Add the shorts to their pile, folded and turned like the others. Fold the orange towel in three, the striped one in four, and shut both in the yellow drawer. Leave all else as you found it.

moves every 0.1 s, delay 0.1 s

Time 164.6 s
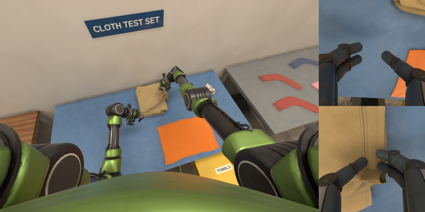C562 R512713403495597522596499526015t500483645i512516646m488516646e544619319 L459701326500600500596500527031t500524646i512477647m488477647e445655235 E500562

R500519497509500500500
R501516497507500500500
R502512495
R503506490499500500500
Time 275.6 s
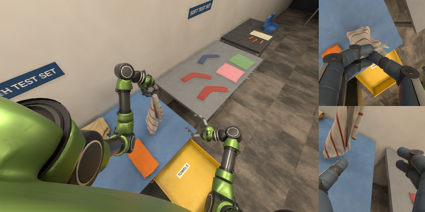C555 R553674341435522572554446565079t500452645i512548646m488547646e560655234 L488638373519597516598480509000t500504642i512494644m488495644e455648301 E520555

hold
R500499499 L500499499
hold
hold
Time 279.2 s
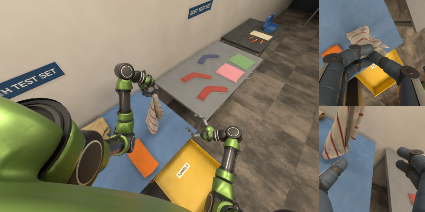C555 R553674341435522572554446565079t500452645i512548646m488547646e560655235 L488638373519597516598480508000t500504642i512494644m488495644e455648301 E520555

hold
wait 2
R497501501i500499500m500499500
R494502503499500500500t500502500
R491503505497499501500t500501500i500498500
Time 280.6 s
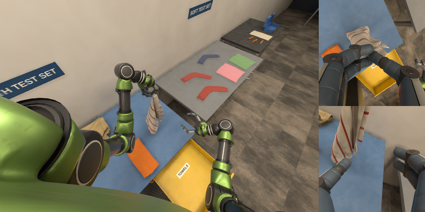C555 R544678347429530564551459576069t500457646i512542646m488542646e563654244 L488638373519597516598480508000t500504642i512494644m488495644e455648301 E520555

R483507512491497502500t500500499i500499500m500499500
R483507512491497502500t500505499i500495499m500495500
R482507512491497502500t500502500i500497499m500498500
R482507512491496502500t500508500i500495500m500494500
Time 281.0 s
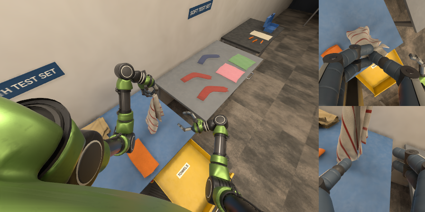C555 R538680352426534558549468581062t500460645i512539646m488539646e563652251 L488638373519597516598480508000t500504642i512494644m488495644e455648301 E520555

R481506512491496502500t500501500i500499500m500499500
R482507512492497503500
R482507512493497503500t500499500i500500501m500500501
R483507512493497502500
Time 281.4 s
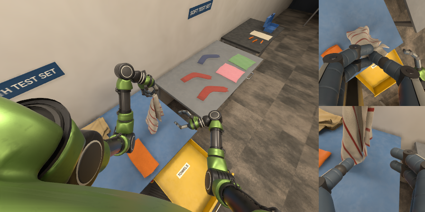C555 R532683356423537552547478586059t500461645i512538646m488538646e564650258 L488638373519597516598480508000t500504642i512494644m488495644e455648301 E520555

R483506512492497502500m500499500
R483506511492497502500t500505500i500496499m500496499
R484505511492497502500t500502501i500497500m500497500
R485506510492497502500t500508499i500494499m500494499
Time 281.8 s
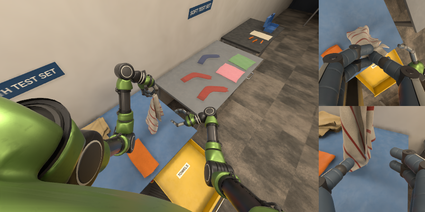C555 R527685360420539545544487589054t500464645i512536647m488535646e563646266 L488638373519597516598480508000t500504642i512494644m488495644e455648301 E520555

R486505509492497501500t500501500i500498500m500499500
R487505509492497501500
R488504508493497501500m500500501
R489503507494498501500
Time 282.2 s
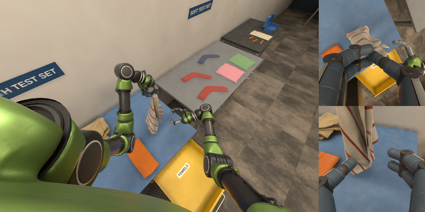C555 R522687363418542539541495591051t500466645i512533646m488534646e563642274 L488638372519597516598480508000t500504642i512494644m488495644e455648301 E520555

R491503505495498501500m500499500
R494501503
hold
R499499499
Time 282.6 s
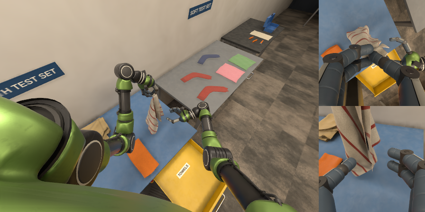C555 R520688365417543536539500592050t500466645i512533646m488533647e563639279 L488638372519597516598480508000t500504642i512494644m488495644e455648300 E520555

R500499498
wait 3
R498500500
R496502501t500505500i500496500m500496500
R493503502t500503500i500497500m500498500
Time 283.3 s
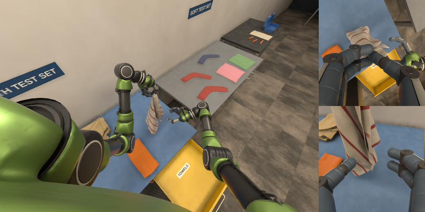C555 R519688365417543536539500592050t500466645i512533646m488533646e562639279 L488638372519597516598480508000t500504642i512494644m488495644e455648301 E520555

R492503502t500508499i500494499m500494499
R490503503t500501500i500498500m500499500
R489504503t500507499i500495499m500494499
R488504503t500499501i500501501m500501501
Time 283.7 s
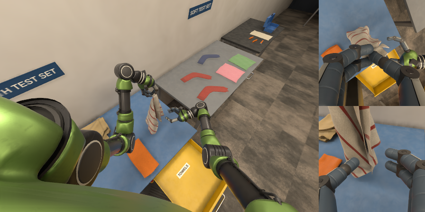C555 R517690366417543536539500592041t500471645i512529646m488529646e561637281 L488638372519597516598480508000t500504642i512494644m488495644e455648300 E520555

R488505503i500501500
R488504504t500498501i500500501m500500501
R488505504i500500501m500499500
R488505504t500506499i500496500m500495499
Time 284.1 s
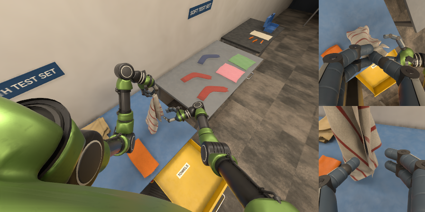C555 R513691368417543536539500592040t500471646i512529647m488528647e560635284 L488638372519597516598480508000t500504642i512494644m488495644e455648300 E520555

R489504503t500503500m500497500
R490504503t500507498i500494498m500494499
R490503502t500501500i500498500m500498500
R491502502t500504499i500496499m500497499
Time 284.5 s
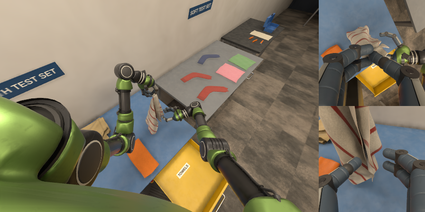C555 R509693370417543536539500592031t500476645i512524646m488524646e559632288 L488638372519597516598480508000t500504642i512494644m488495644e455648300 E520555

R492502501t500498501i500500501m500501501
hold
R498500500
hold
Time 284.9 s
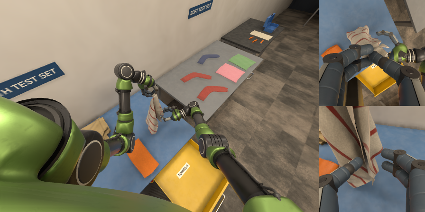C555 R506694371417543535539500592031t500476645i512524647m488524647e558630290 L488638372519597516598480508000t500504642i512494644m488495644e455648300 E520555

hold
hold
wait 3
R501498497
hold
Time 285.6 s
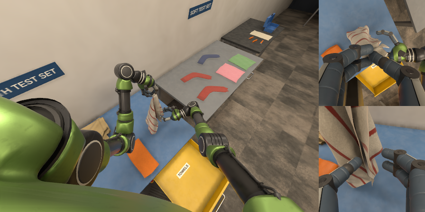C555 R506694371417543536539500592032t500475645i512524647m488524647e558629291 L488638372519597516598480508000t500504642i512494644m488495644e455648300 E520555

R501498497
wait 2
Rt500503500i500497500m500497500
Rt500507498i500495498m500494498
Rt500503500i500497500m500497500
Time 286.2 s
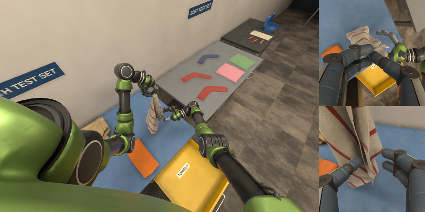C555 R506694371417543536539500592030t500476645i512523647m488523647e558630290 L488638372519597516598480508000t500504642i512494644m488495644e455648300 E520555

Rt500507498i500494498m500493498
Rt500501501i500498501m500498501
Rt500505499i500496499m500495499
Rt500500501i500499501m500499501
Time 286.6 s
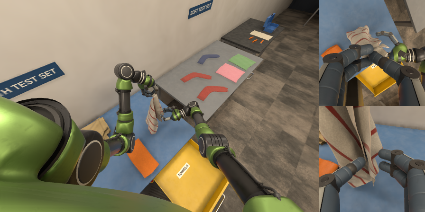C555 R506694371417543536539500592019t500482645i512518646m488518646e558630290 L488638372519597516598480508000t500504642i512494644m488495644e455648300 E520555

Rt500504499i500497499m500496499
Rt500513495i500490497m500489496
Rt500502500i500499500m500498500
Rt500507497i500494498m500494498
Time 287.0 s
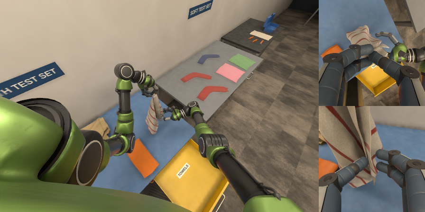C555 R506694371417543536539500592003t500490642i512512644m488510644e558630290 L488638372519597516598480508000t500504642i512494644m488495644e455648300 E520555

Rt500495503i500503502m500503502
Rt500506498i500494499m500495499
Rt500514494i500488496m500489496
Rt500522488i500482492m500482492
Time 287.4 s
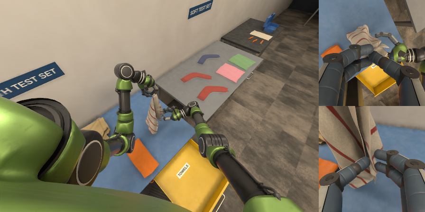C555 R506694371417543536539500592000t500493642i512509644m488508644e558630290 L488638372519597516598480508000t500504642i512494644m488495644e455648300 E520555

Rt500519489i500483492m500483492
Rt500519489
Rt500520489i500483492m500484492
Rt500520488i500482492m500484492
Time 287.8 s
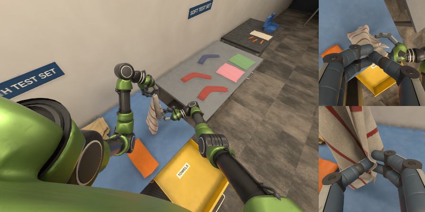C555 R506694371417543536539500592000t500495641i512508644m488505644e558630290 L488638372519597516598480508000t500504642i512494644m488495644e455648300 E520555

hold
Rt500520488i500482491m500483491
Ri500482491
hold
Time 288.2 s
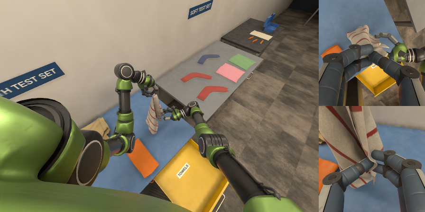C555 R506694371417543536539500592000t500495641i512508644m488505644e558630290 L488638372519597516598480508000t500504642i512494644m488495644e455648300 E520555

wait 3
R502498495 L500499498
R504497492499501499500 L500500498
R506496489499502498500 L499501498
R507495488498502498500 L499501498500500501500
R508495487498502497500 L499501499499499501500
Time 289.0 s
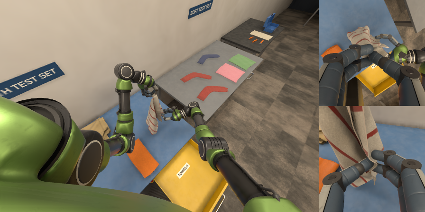C555 R508694369418544536540500592000t500495641i512508644m488505644e558635284 L488639372519597516598480508000t500504642i512494644m488495644e455648300 E520555

R508494487498502497500 L499502499499499502500
R508494486498503497500 L499502500
R508494485498503497500 L498502499499500502500
R508493485498503497500 L498502499
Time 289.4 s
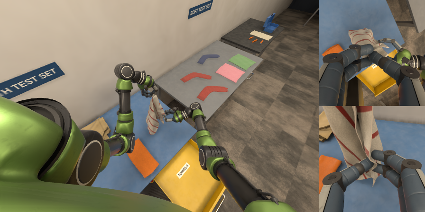C555 R510692365421548537543501590000t500495641i512508644m488505644e558641276 L487640373517597515598482509000t500504642i512494644m488495644e455648301 E520555

R508492484498503497500 L498502499499500502500
R508491484498503496500 L498503499499499502500
R508491484497503496500 L498503499498499502500
R509490484497503496500 L498503499
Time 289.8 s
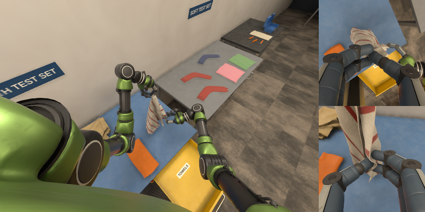C555 R513690360424552539546501589000t500495641i512508644m488505644e558645269 L486641373515598514598484510000t500504642i512494644m488495644e456648301 E520555

R509489483497503496500 L498503499498500501500
R508488483497504496500 L498503499499500502500
R507488483497504496500 L498503499499499502500
R507487483497504496500 L498503499
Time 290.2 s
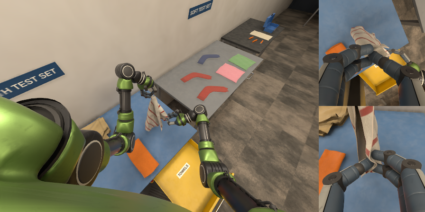C555 R516687356428557540550502587000t500495641i512508644m488505644e558649262 L485642373513598512598486510000t500504642i512494644m488495644e456648301 E520555

R507486483497503495500 L497503499
R507486483497504495500 L497504499
R506485484498504496500 L497504499499499501500
R505485484499505496500 L497504499
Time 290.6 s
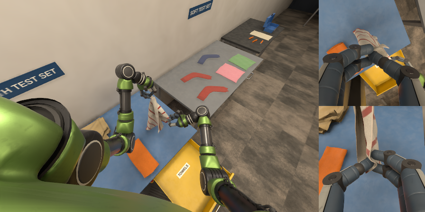C555 R518683351434563540554502584000t500495641i512508644m488505644e558651256 L484643373512599511598487511000t500504642i512494644m488495644e455648300 E520555

R505484484500505497500 L497503499
R505484484501505497500 L497503499500499501500
R505484485501505497500 L497503499
R504483485501505497500 L498503499499499501500
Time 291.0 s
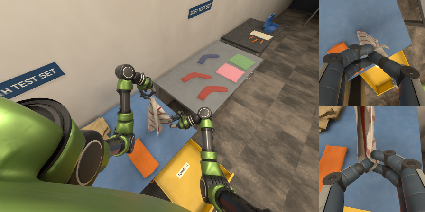C555 R520678346438565544559500581000t500495641i512508644m488505644e558653249 L483645373511599511598488513000t500504642i512494644m488495644e455649300 E520555

R503483485500505497500 L498504500
R503482486500504497500 L498504500499500502500
R502483487500504498500 L497504500
R502482487500504498500 L497503499
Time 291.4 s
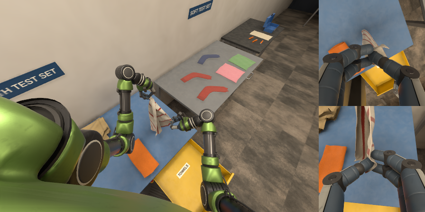C555 R521673342443567547563498578000t500495641i512507644m488505644e557654244 L483646374510599510599489513000t500504642i512494644m488495644e455649300 E520555

R501482487500505498500 L497503499499499501500
R501482488500505498500 L497503499
R501482489500505499500 L497503499499499501500
R501483489499504499500 L498503499500499501500
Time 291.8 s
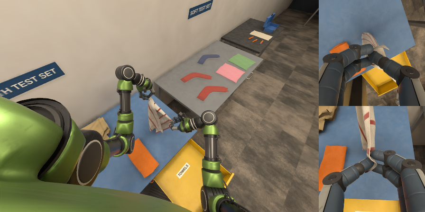C555 R521667338448569550567496574000t500495641i512507644m488505644e557655241 L481648374509599509599490514000t500504642i512494644m488495644e455649300 E520555

R500483490499504499500 L498503499500499502500
R499483490499504499500 L498503499
R499483491 L498503499
R499483492499503500500 L498503499499500501500
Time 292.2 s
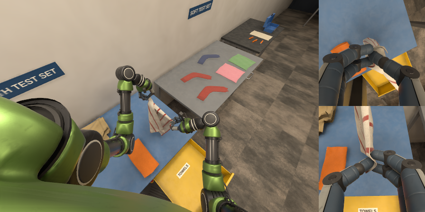C555 R521662336451570552570496571000t500495641i512507644m488505644e557655239 L481649374507599508599492515000t500504642i512494644m488495644e455649299 E520555

R499484492499503500500 L498503499
R498484493499504500500 L498502499499499501500
R498485493 L498502500500499501500
R498486494499503500500i500481491 L498502499500499501500
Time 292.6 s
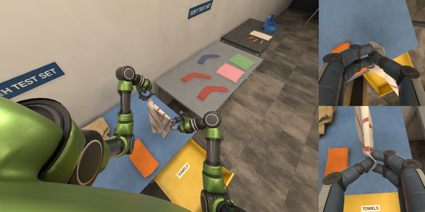C555 R521657334453571553573497568000t500495641i512507644m488505643e557655239 L480650374506600507599493515000t500504642i512494644m488495643e455649299 E520555

R498487494 L498502499
R498488495499502500500t500521487 L498502499500500501500
R498489496499502500500i500481490
R499492497
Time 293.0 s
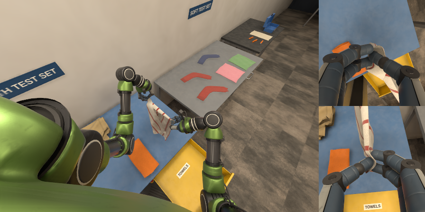C555 R520653332455571553575498567000t500495642i512507645m488504643e556655239 L479651374505600507599494516000t500504642i512494644m488495643e455649299 E520555

R500495497500501501500
hold
hold
hold
